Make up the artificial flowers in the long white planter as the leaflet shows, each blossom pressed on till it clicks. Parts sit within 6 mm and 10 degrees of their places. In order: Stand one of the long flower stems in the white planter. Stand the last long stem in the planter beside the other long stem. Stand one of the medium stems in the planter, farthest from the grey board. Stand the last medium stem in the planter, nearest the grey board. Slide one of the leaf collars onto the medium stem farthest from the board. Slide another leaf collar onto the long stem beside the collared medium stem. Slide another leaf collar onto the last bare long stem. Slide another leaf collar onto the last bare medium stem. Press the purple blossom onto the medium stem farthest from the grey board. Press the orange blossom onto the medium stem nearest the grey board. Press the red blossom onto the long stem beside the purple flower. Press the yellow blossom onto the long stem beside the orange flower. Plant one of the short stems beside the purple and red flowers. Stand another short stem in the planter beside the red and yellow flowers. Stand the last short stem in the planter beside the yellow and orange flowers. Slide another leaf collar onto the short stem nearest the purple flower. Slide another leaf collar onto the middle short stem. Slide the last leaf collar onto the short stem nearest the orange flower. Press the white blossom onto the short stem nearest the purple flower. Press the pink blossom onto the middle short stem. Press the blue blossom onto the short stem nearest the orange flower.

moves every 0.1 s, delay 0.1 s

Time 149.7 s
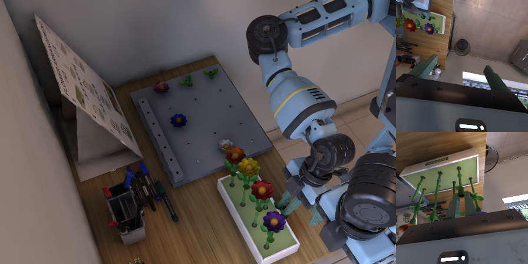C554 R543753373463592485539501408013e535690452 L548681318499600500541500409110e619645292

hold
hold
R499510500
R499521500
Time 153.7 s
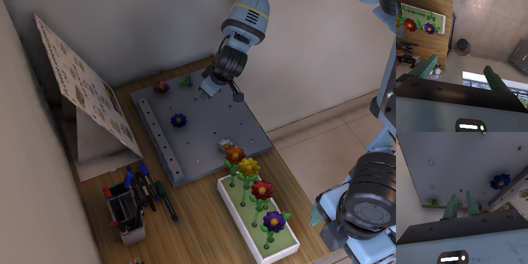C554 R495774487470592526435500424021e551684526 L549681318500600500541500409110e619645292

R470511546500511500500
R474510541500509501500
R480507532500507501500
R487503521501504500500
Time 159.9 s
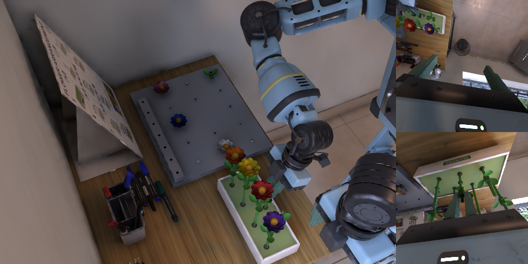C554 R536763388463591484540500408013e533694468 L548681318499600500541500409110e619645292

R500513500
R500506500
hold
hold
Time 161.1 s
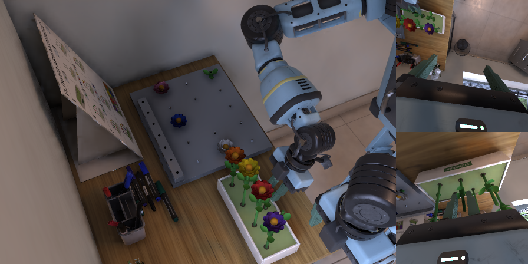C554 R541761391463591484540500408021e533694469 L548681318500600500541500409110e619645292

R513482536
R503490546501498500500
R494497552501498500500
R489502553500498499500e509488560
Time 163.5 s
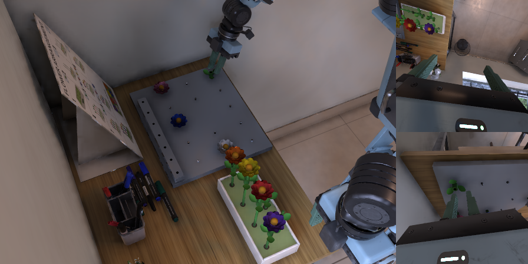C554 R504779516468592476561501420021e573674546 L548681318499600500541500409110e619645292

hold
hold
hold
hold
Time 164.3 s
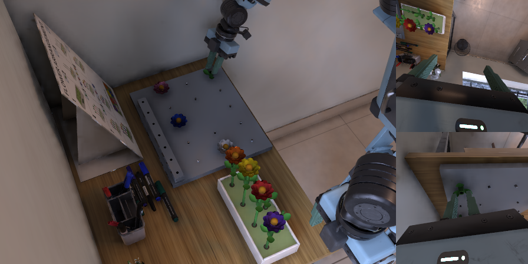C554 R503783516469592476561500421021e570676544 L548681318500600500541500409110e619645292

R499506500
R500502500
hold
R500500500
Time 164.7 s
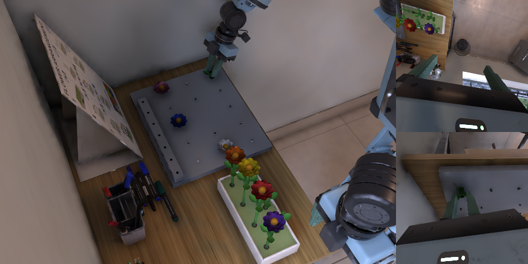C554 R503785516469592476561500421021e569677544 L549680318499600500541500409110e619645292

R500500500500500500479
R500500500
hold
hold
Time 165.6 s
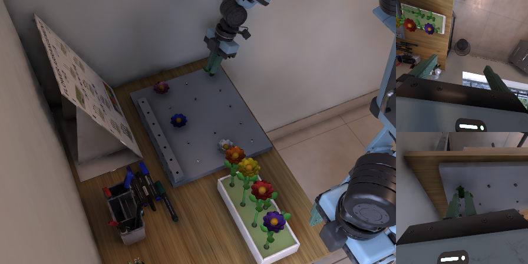C554 R503778514469592477560501420013e573674546 L548681318500600500541500409110e619645292

R512468464500502500500
R514474456500502500500
R515480452500503500500
R515484450499503500500
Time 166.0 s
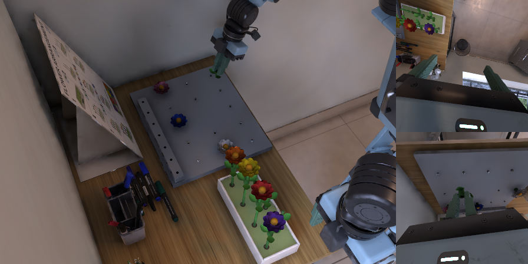C554 R509766496467592479557501418013e577672548 L549681318500600500541500409110e619645292

R515487449499503499500
R516488449500504499500
R516489450500504500500e476504485
R516489450500503500500e472503481
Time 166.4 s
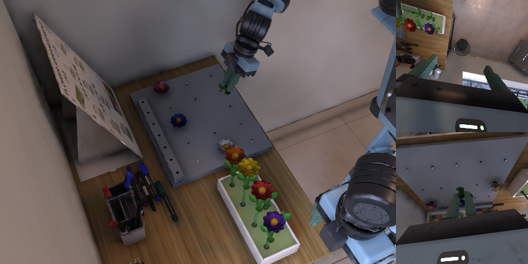C554 R516760474466592480553501415013e569674543 L549681318500600500541500409110e619645292

R515488449500503500500e468502477
R517490450500504499500
R516488450500504500500
R516488450500504500500
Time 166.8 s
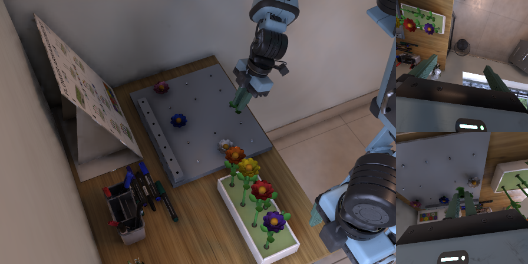C554 R522755451465592482548501412013e554676532 L548681318500600500541500409110e619645292

R516488450500503500500
R516488450500503499500e467503453
R514489449500503500500e469502448
R512489449500503500500e473502446
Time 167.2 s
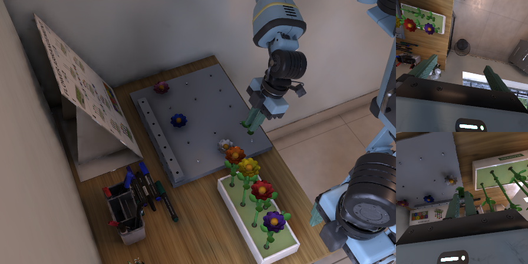C554 R528750429464592484543501410013e539678511 L548681318500600500541500409110e619645292

R509488448500503500500e478502445
R504488449500502500500e483500446
R499490457499501500500e489499456
R497494469499501500500e494499469
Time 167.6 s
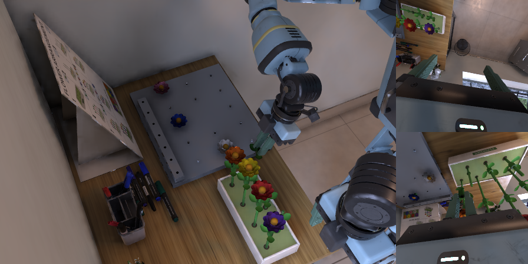C554 R530745407464592485540501408013e531678489 L548681318500600500541500409110e619645292

R497497484
hold
R500500501500500500500
hold
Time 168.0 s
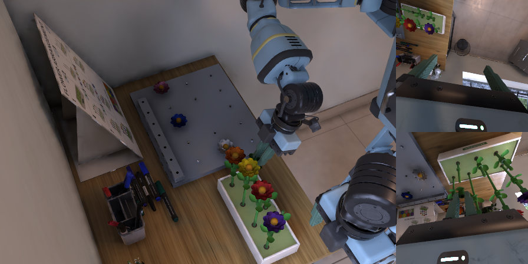C554 R529744403463592484540500408013e531678485 L549680318499600500541500409110e619645292

R500502500
R500511501
R500520502
R500521502
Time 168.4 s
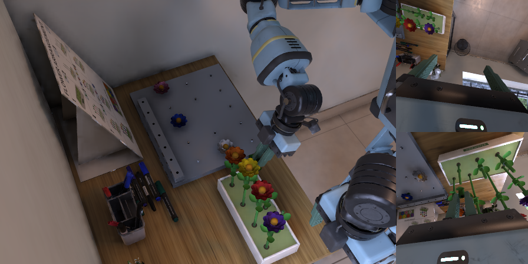C554 R529749404463592485540500408013e531680485 L549681318499600500541500409110e619645292

R501519500
R500520500
R500523500
R500525500e502511495
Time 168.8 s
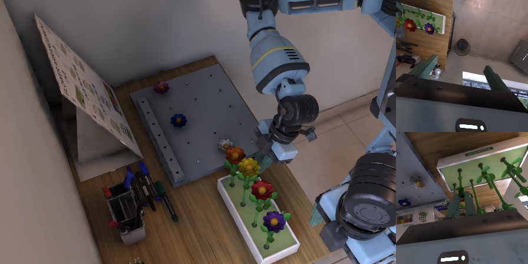C554 R529758404463592485540500408013e532686484 L549681318499600500541500409110e619645292

R500525500e502510494
R500519499
R500513500
R500506500
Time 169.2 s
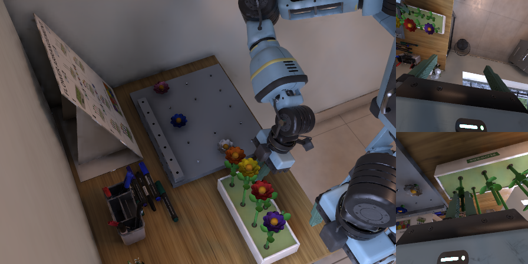C554 R529766404463592485540500408013e533690482 L548681318499600500541500409110e619645292

hold
hold
R500500501500501500510
R500500501500501500508
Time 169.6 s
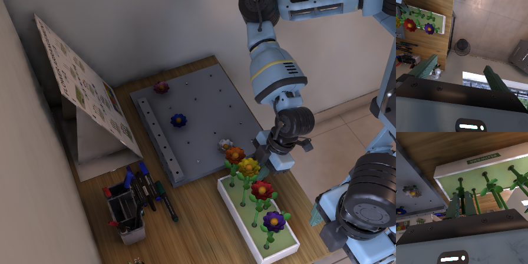C554 R529767404463592485539500408014e533690482 L548681318499600500541500409110e619645292

R500500500
hold
R502498500
R512489505
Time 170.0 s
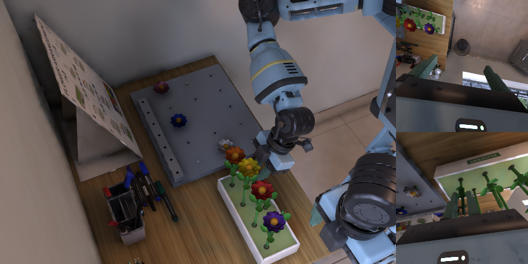C554 R530767404463592485539500408021e533690482 L548681318500600500541500409110e619645292

R523479510
R531476514
R532479515e499493505
R520488510
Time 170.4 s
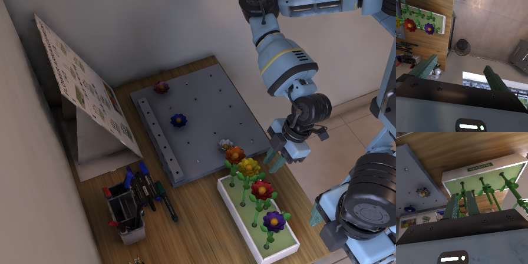C554 R542757409463592484539500408021e533688486 L549681318499600500541500409110e619645292

R506497503501500500500
hold
hold
R493504508500500500540
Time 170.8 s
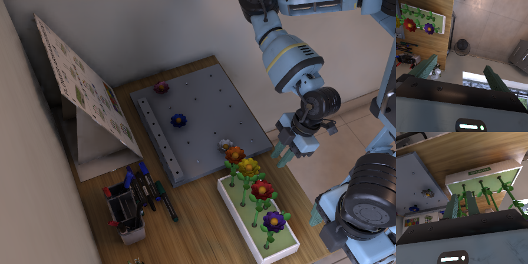C554 R543757410463592485539501408021e532687485 L548681318500600500541500409110e619645292

R485509517500500500540
R476514526500500500537
R469518532
R466521534e512495538
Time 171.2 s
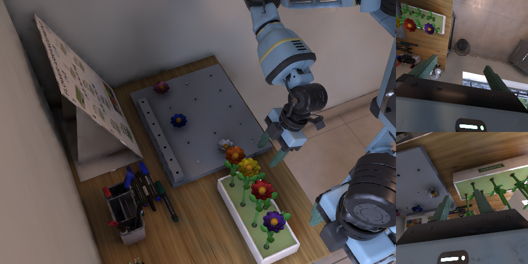C554 R534762421463592485539501408063e536687499 L548681318499600500541500409110e619645292

R465522533e511494532
R465523532e511497527
R467524530e510500522
R472519524e507500515
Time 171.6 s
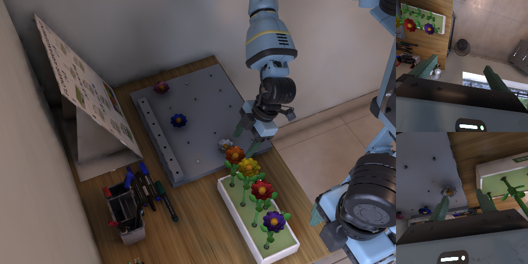C554 R519772435463592485539501408063e540686511 L548681318499600500541500409110e619645292

R480515518e504500509
R490509510
hold
hold
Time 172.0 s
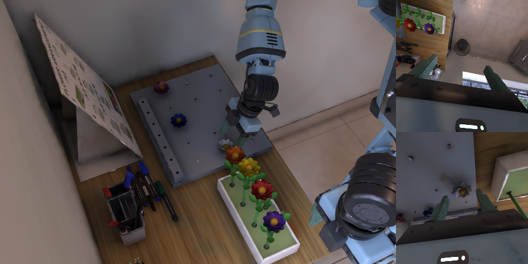C554 R513776440463592485539501408063e541686513 L549680318499600500541500409110e619645292

hold
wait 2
R497511498
R494521496499499500500
R494522497
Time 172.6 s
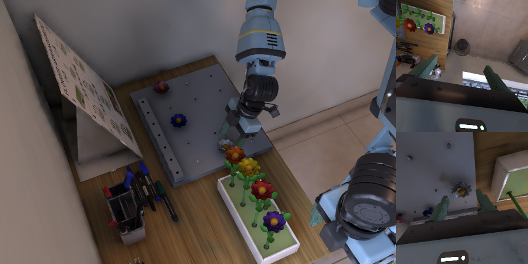C554 R512780439463592485539501408063e541688511 L549680318499600500541500409110e619645292

R495516498500500500500
R498509499
hold
R500500500
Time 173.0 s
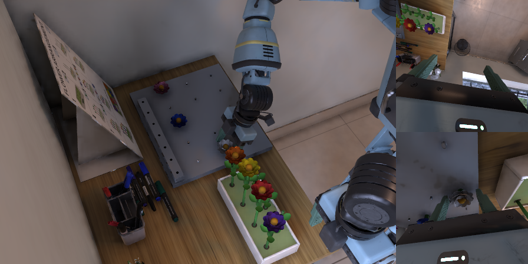C554 R511786439463592485540501408063e541691509 L548681318499600500541500409110e619645292

hold
R500500500500500500474
hold
hold
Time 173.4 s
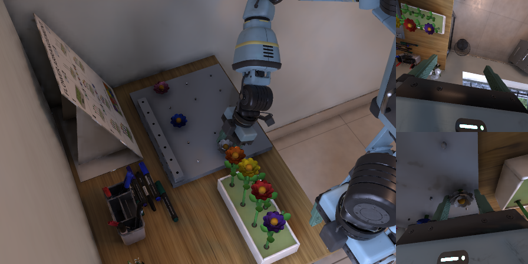C554 R511786439463592485540501408050e541691509 L548681318499600500541500409110e619645292

hold
R500499500
R500492500
R501482499
R508470493e498485504
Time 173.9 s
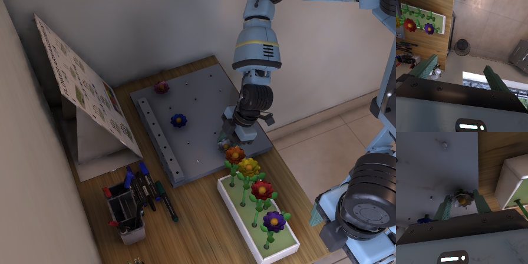C554 R511783439463592485540501408050e541689510 L548681318500600500541500409110e619645292

R516462486e496483500
R524462479
R530466474
R532471470
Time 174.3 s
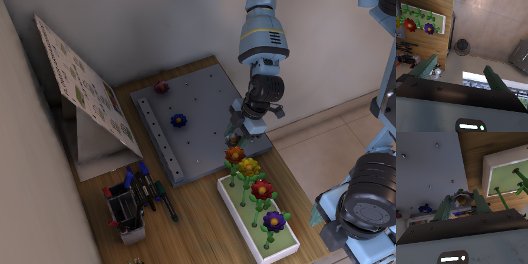C554 R519767431463592485540501408050e539684508 L549680318499600500541500409110e619645292

R531473467e488496470
R530476463e486496462
R529479461e487498456
R526482458
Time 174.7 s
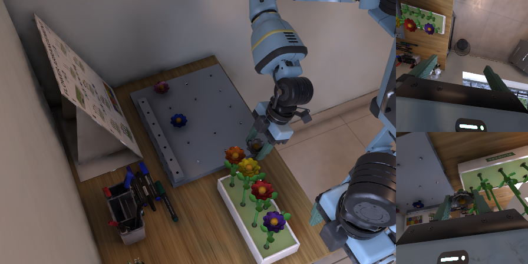C554 R532756416463592485539500408050e533683492 L548680318499600500541500409110e619645292

R522483454
R519487452
R516490450e500499446
R510492448e503498447
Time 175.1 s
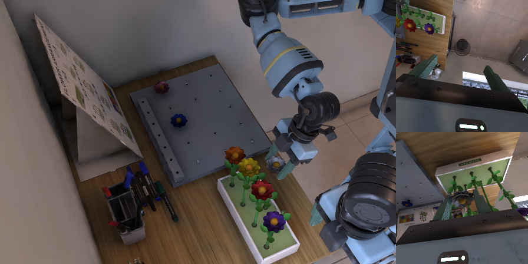C554 R542749396463592485539501408050e531683469 L548681318500600500541500409110e619645292

R504494449e506499452
R499498458e507501463
R496497469
R497499484
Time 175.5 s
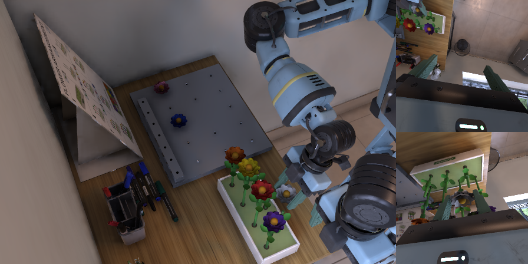C554 R543747375463592485539501408050e533683452 L548681318499600500541500409110e619644292

hold
hold
hold
R500506500
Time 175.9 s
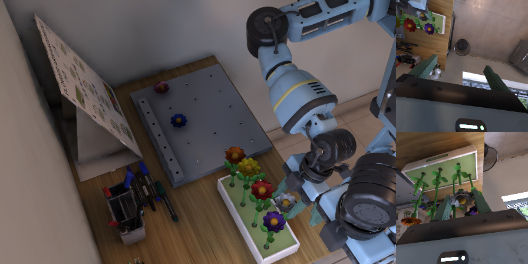C554 R542747373463592484539500408050e534683451 L548681318499600500541500409110e619645292

R500513500
R500516500
R500515500
R500513500
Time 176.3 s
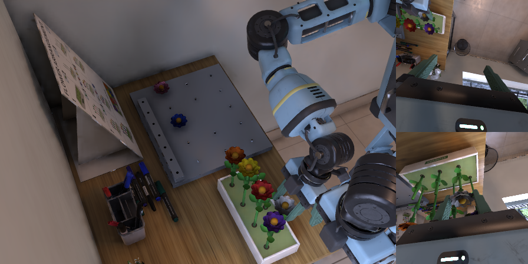C554 R542752373463592484539500408050e534687451 L548681318500600500541500409110e619645292

R500512500
R500512500
R500513501
R500514502
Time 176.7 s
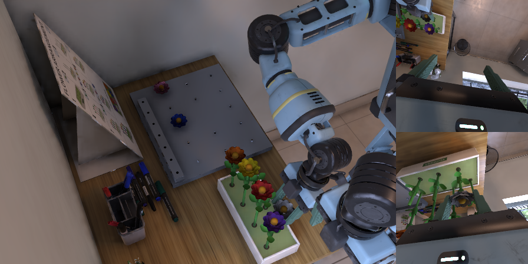C554 R542756372462591484540500408050e535689451 L549680318499600500541500409110e619644292

R500512502
R500507503e499500500
R500501503e498496500
R499500502
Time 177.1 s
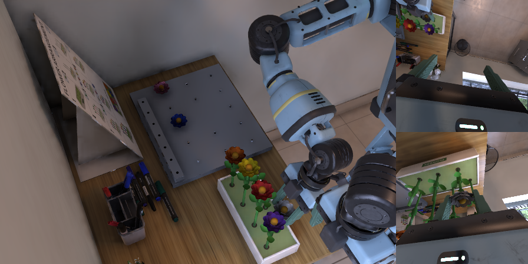C554 R542756372463591484540500408050e535688451 L549681318500600500541500409110e619645292

hold
R499500501
hold
R500500501501500500511
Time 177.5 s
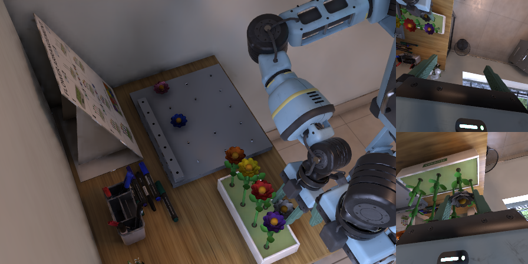C554 R542756373463592484540500408050e535688451 L549680318499600500541500409110e619645292

hold
hold
hold
R500498500
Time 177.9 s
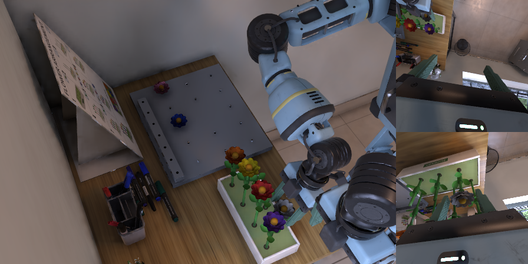C554 R542756373464592484540500408061e535688451 L549680318499600500541500409110e619645292

R503487501
R506476505
R503472515
R497474527
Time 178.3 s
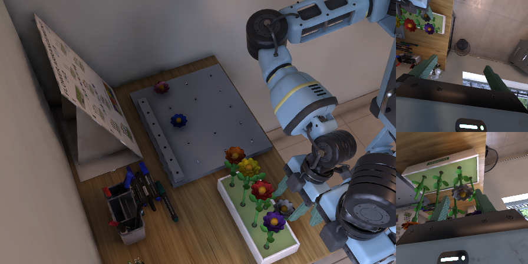C554 R544747376463592484540500408061e533683454 L549680318499600500541500409110e619645292

R489482539e490485539
R482490546e492487549
R478498548e496493554
R476503547e501496555
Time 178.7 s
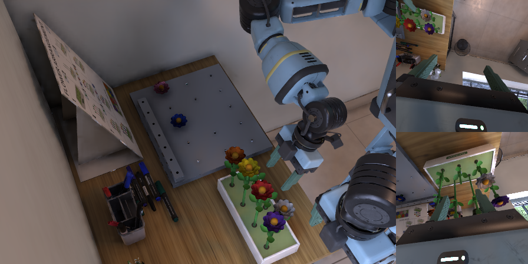C554 R537741395463592484540500408061e530678474 L548680318499600500541500409110e619645292

R476508547e505498554
R475511546e508499553
R473514544e511500550
R471515542e514501546
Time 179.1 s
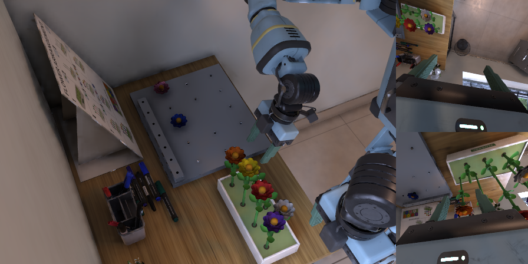C554 R526746415463592484540500408061e534678497 L548681318500600500541500409110e619645292

R470516541e516500542
R470518540e516500537
R469518539e516500533
R468517540e516500529
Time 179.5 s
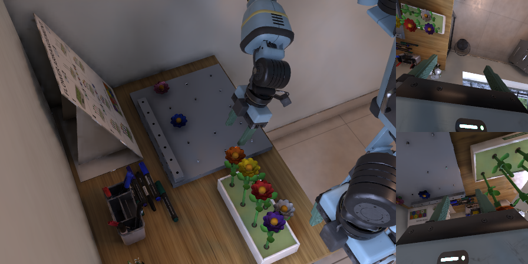C554 R513753433463592485540501408061e541678514 L549681318499600500541500409110e619645292

R468515540e516499526
R468514540e515499522
R468514540e513499519
R468514541e511499515
